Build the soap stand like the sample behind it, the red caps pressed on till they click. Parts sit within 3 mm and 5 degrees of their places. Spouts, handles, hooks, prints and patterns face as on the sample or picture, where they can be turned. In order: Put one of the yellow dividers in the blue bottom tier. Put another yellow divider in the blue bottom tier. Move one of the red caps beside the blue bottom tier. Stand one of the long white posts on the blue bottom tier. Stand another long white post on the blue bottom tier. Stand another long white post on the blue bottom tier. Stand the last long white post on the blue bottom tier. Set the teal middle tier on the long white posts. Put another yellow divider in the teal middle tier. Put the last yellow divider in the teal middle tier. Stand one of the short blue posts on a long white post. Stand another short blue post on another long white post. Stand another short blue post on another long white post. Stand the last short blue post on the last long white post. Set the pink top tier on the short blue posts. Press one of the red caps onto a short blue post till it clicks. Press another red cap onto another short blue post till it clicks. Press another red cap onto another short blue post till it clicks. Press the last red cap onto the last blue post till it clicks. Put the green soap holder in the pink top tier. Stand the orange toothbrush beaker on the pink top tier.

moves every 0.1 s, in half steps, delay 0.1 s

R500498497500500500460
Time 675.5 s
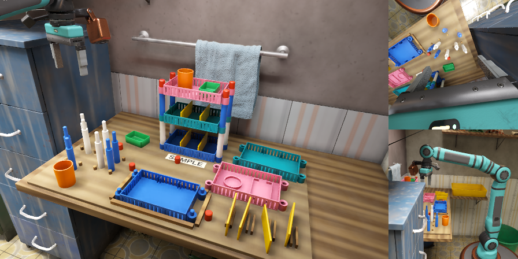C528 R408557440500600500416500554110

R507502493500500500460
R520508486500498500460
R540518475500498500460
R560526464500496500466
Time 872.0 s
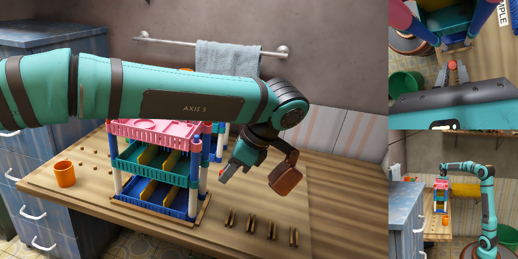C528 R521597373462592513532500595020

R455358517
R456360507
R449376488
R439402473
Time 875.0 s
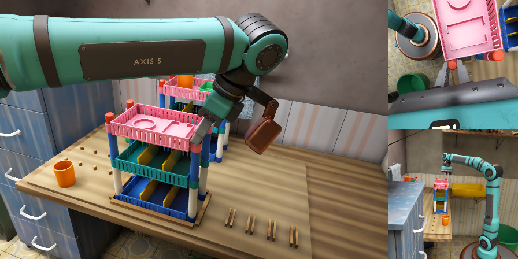C528 R503571370461591513532500595020

hold
hold
hold
hold
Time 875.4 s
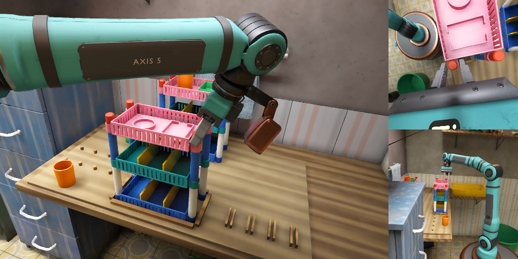C528 R503571370462591513532500595030

R497472500
R491448503
R462438515
R428446529500498500500
R395464541500490497500
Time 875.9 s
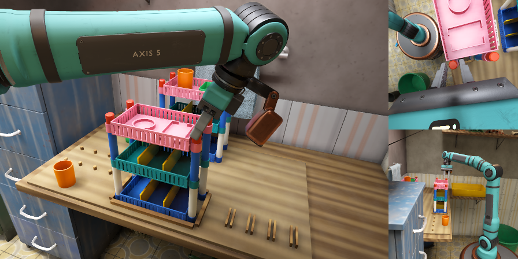C528 R503566371462592513532500595030

R381480547499478493540
R375490547499466490540
R374498545497460489540
R372500544499458487540
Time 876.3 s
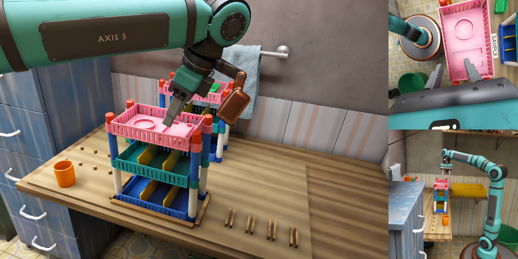C528 R486562378463593509524500597061

R371502543499456487523
R371504540502456487500
R371506537502456487500
R370508533502456487500
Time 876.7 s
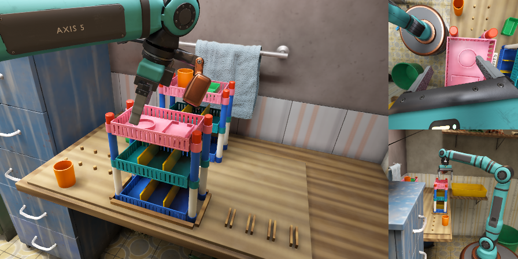C528 R467562384469595500501500600103

R370510530502456487500
R370512527504456487500
R371516526504456487500
R382524540506456489500
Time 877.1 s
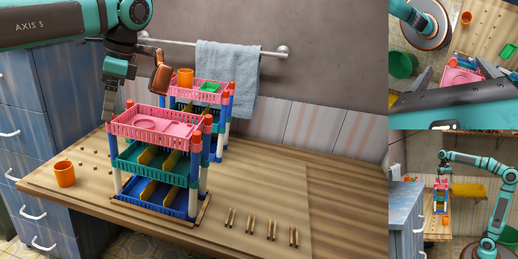C528 R447564389476597494477501597103

R399532557506456489500
R436536586507456490500
R468538607507456490500
R497534623507456490500
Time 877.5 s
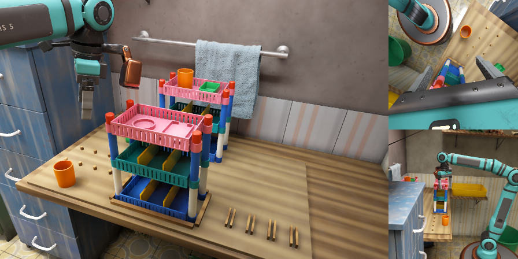C528 R431568397485598492455501589103

R517532629507456490500
R527530630510456490500
R534532629510456490500
R537536626511456492500
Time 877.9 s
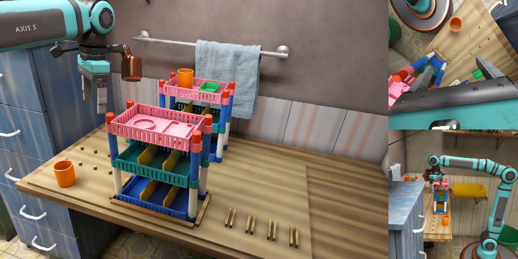C528 R432574416492599492435501576103

R537542626511456492500
R538548622511456492500
R538554619513460493500
R539564614509470494500
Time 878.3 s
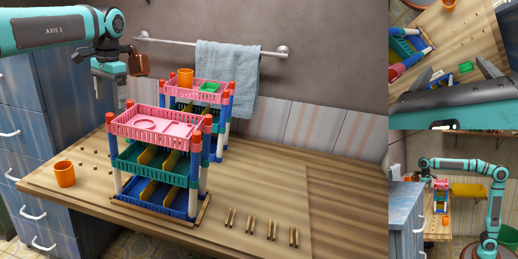C528 R438580436498600496419500559103

R536572608506482497500
R533584599
R530594588
R525606574
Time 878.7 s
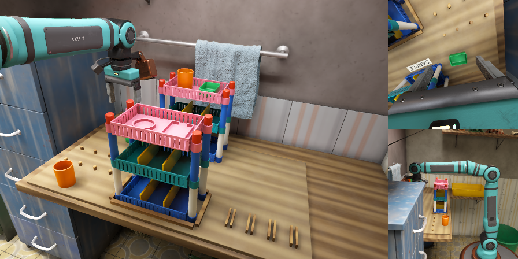C528 R443591453500600499412501548103

R522614560
R517616545
R511612531
R507598518
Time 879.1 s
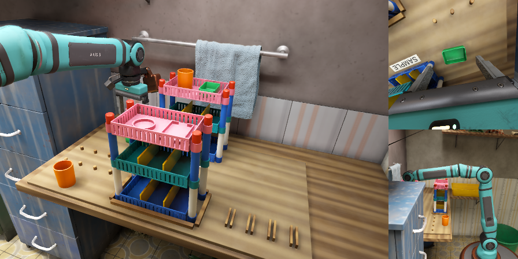C528 R447608464500600499412500547103

R504582507
R503556503
R501536499
hold
